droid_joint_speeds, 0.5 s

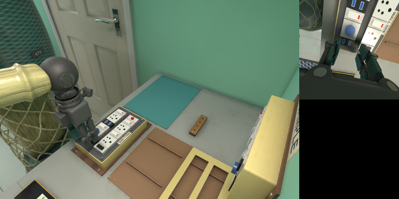R joints 106 58 69 128 -88 -79 -7, 574 -223 866, 0 0 -100, 97 -26 0, 50. Torso joints 567. Camera 924 -485 1321, -31 70 -64, 93 37 -4

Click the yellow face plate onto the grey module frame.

[-0.08, -0.25, 0.07, -0.54, 0.10, -0.01, -0.30, 0.77, 0.003]
